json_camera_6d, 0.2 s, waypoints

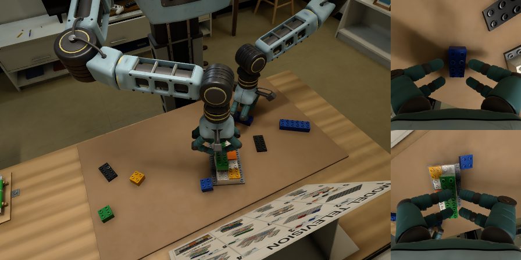R 56 53 699, 5 66 75, -100 2 5, 9, tips 19 -13 109, 19 12 109, -19 12 109, -19 -12 109. L 165 -54 893, 5 65 75, -50 67 -55, 36, tips 19 26 111, 19 -26 111, -19 -26 111, -19 26 111. Base. Camera 682, -5 -66 -75
{"right": {"position": [0.056, 0.053, 0.699], "rotation": [-0.017, 0.755, -0.655, -0.999, 0.019, 0.047], "gripper": 0.009, "thumb": [0.019, -0.013, 0.109], "index": [0.019, 0.012, 0.109], "middle": [-0.019, 0.012, 0.109], "ring": [-0.019, -0.012, 0.109]}, "left": {"position": [0.165, -0.054, 0.893], "rotation": [0.864, 0.352, -0.360, -0.501, 0.669, -0.549], "gripper": 0.036, "thumb": [0.019, 0.026, 0.111], "index": [0.019, -0.026, 0.111], "middle": [-0.019, -0.026, 0.111], "ring": [-0.019, 0.026, 0.111]}, "base": [0.000, 0.000, 0.000]}

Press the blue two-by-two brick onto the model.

{"right": {"position": [0.050, 0.061, 0.696], "rotation": [0.216, 0.732, -0.647, -0.975, 0.193, -0.107], "gripper": 0.033, "thumb": [0.019, -0.025, 0.109], "index": [0.019, 0.024, 0.109], "middle": [-0.019, 0.024, 0.109], "ring": [-0.019, -0.025, 0.109]}, "left": {"position": [0.165, -0.057, 0.891], "rotation": [0.861, 0.356, -0.364, -0.507, 0.667, -0.546], "gripper": 0.036, "thumb": [0.019, 0.026, 0.111], "index": [0.019, -0.026, 0.110], "middle": [-0.019, -0.026, 0.110], "ring": [-0.019, 0.026, 0.110]}, "base": [0.000, 0.000, 0.000]}
